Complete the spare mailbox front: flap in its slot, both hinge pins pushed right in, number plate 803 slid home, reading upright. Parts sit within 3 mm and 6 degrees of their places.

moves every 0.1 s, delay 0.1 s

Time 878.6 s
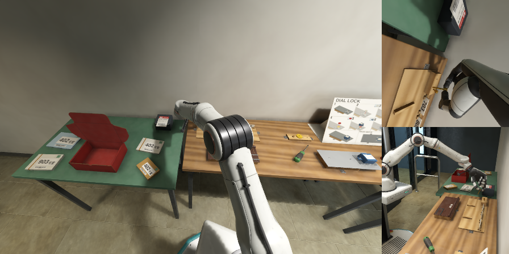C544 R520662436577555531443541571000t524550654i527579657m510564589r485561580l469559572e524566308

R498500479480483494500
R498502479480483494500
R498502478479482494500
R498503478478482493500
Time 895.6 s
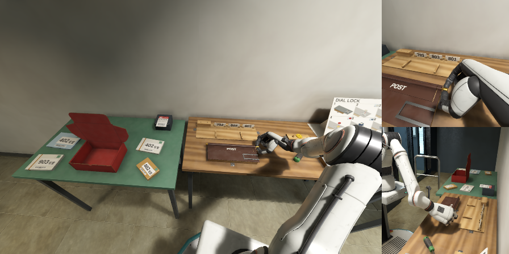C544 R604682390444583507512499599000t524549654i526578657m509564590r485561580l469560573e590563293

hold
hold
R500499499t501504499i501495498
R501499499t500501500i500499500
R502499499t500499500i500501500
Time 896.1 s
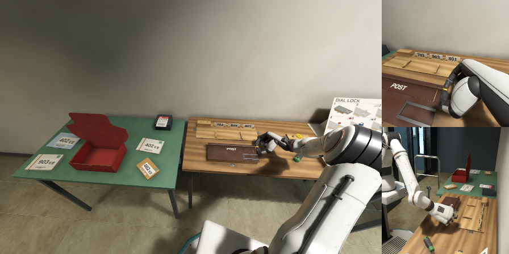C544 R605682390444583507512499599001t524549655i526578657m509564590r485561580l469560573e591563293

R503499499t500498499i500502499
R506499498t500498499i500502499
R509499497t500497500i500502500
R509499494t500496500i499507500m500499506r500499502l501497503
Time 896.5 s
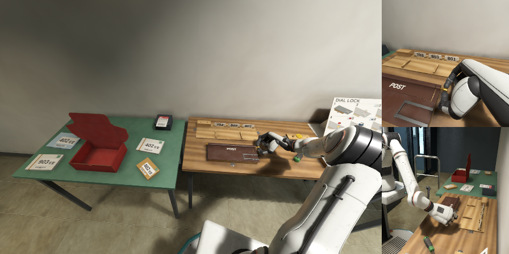C544 R607682389444583507512499599005t524546654i526581657m509564590r485561580l469560573e592564293

R507499489t500498501m500498510r500497509l500498504
R504498486t500501501m500498511r500499507l501497508
R501498486m500499508r500499504l501499505
R496499491r500500503
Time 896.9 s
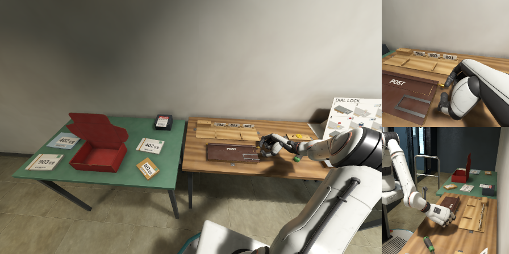C544 R609682384444583507512499599008t524545655i525588657m509561602r486559588l469556580e593563291

R494499497m500500503r500500503l501500502
R493499499r500500503l500500502
R493499500m499501502r500500503l500500502
R493499500l500500502
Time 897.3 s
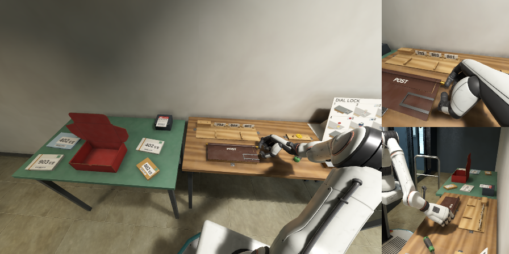C544 R607682384444583507512499599008t524546655i525588657m509561605r486558591l469556582e591562290

R494499500r500499502l501500502
R496499499
Rr500499501l501499501
hold
hold
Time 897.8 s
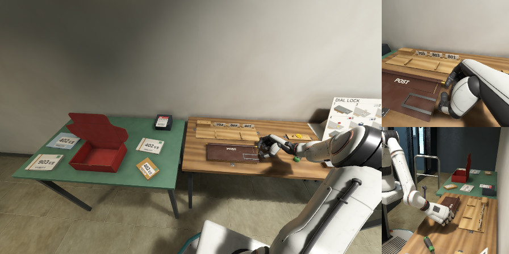C544 R606682384444583507512499599008t524546655i525588657m509562605r486557594l470555585e591561290

R503489501t500499500i500501500
R507478504499500499500
R503471518495499495500
R493473533490499491500
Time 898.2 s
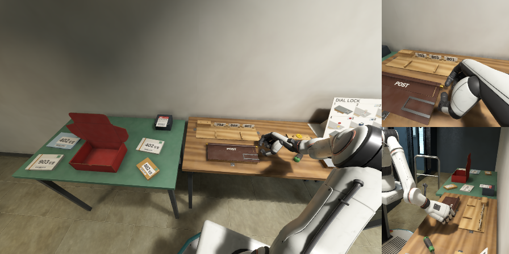C544 R608675387446584505512502599010t524545655i525589657m508562605r486557594l470555585e588559290

R485480546488499487500
R481486552489501483500
R480493552492502481500
R479495552497503481500
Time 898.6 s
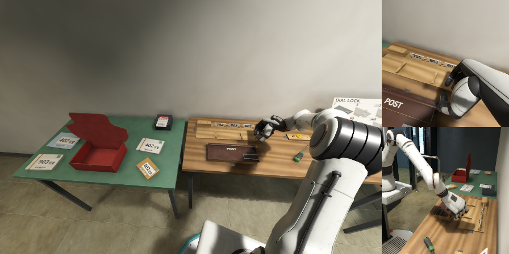C544 R602669407465593490515516598010t524545655i525589657m508562606r486557594l470555585e579560298

R478500552502503481500
R479503549507502481500
R480507546511501484500
R483509540513501487500
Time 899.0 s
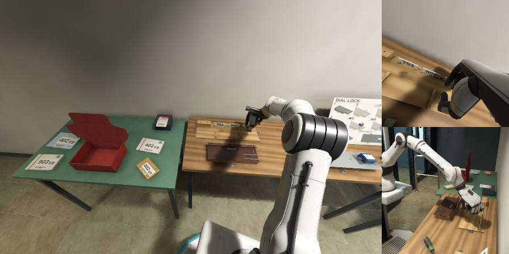C544 R594671428489599497521505598010t524545655i525589657m508562606r486557594l470555585e569565307

R487512534512500490500
R491512526510499493500
R496511518
R499508511503500499500
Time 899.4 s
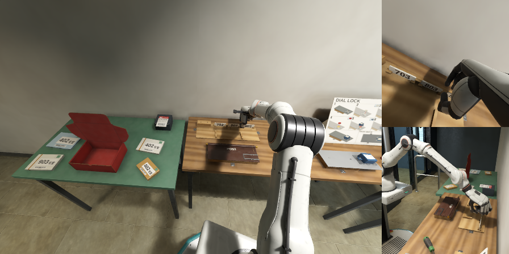C544 R591676441499600509520491598010t524545655i525589657m508562606r486557594l470555585e566570312

R500504505
hold
hold
hold
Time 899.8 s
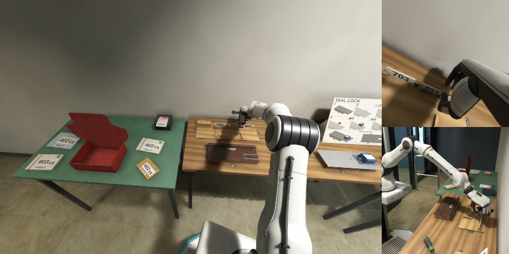C544 R591677443499599510520490597010t524545655i525589657m508562606r486557594l470555585e566571313

hold
R501500499
R502500498
hold
hold
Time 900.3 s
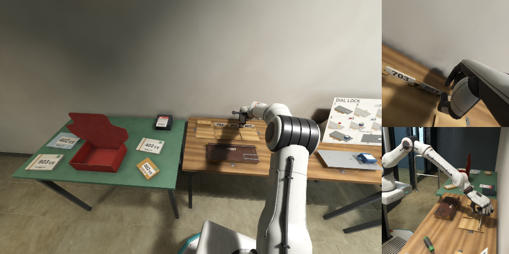C544 R591677443499599510520490597010t524545655i525589657m508562606r486557594l470555585e566571313

hold
hold
R500505500t500505500i500495500
R500510500
R499512499t500505500i500495500
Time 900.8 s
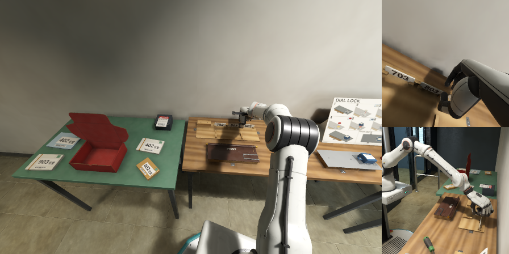C544 R591680443499599510520490597004t524549655i525586657m508562605r486557594l470555585e566572314

R500510500i501494500
R500508499t501502500
R500506499t501503499i501494499
Rt500503499i500494499
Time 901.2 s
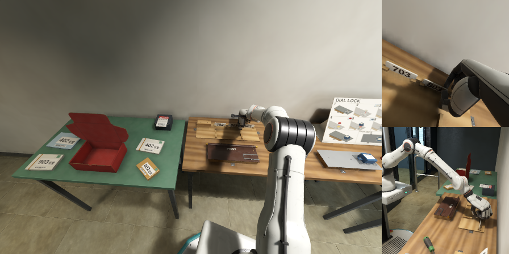C544 R591684443499599510520490597000t525552655i526581657m508562605r486557594l470555585e566574315

Rt500504500i501494500
Ri501495500
Rt500504500
Rt500501499i500498498
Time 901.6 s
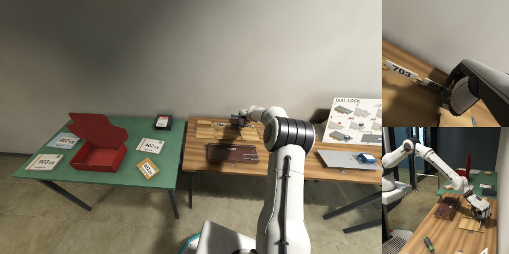C544 R591684443499599510520490597000t525555655i527576658m508562605r486557594l470555585e566574315

Rt501505497i501494496m500500496r500501497l500501497
Rt501508495i501491494r500500496l501500496
Rt501509495i501491495m500500495r500500496l501501496
Rt501510495i501491495m500500495r500500496l501501496
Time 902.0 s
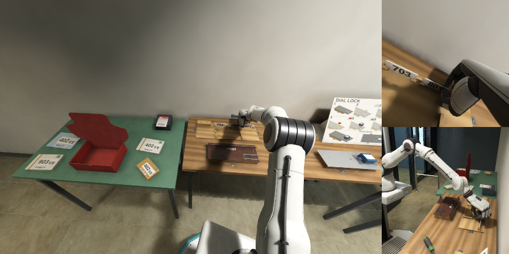C544 R591684443499599510520490597000t524555654i527575656m509562601r486557590l470556581e566574315

Rr500500496l501501496
Rm500500496r500501496
Rm500500496r500501496l500501497
hold
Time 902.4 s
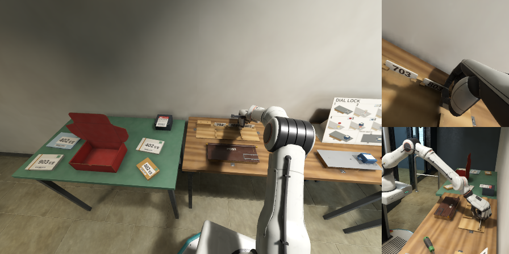C544 R591684443499599510520490597000t524556654i527575656m509562595r486558585l470557576e566574315

R500498500m500500496r500501496l500501497
Rm500500496l500501497
hold
Rm500501497r499502498l500501499
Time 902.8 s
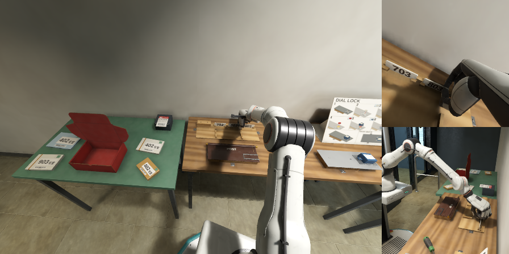C544 R591684443499599510520490597000t524555654i527575656m509562591r486558581l469559573e566574315

hold
R500492499
R500482499
R503475490498500500500
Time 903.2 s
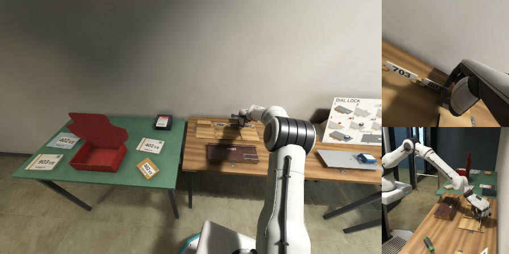C544 R591681443500599511520490597000t524556654i527575656m509563589r486560580l469559573e566573314

R507476475493500500500
R512480463488500501500
R514483456486500501500
R515487452484500501500
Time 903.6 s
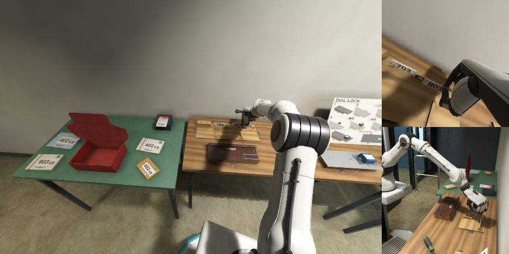C544 R595672429499600497521503598000t524556654i527575656m509563589r486560580l469559573e567564307

R515491451483500501500
R516495450482500502500
R516498450482500502500
R515500451482500501500
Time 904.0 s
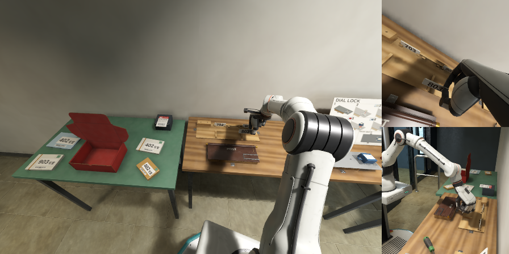C544 R601670407497596474521526594000t524556654i527575656m509563589r486560580l469559572e569559301

R515501452482500501500
R515502452482500501500
R514504454484500501500
R510509462487499501500
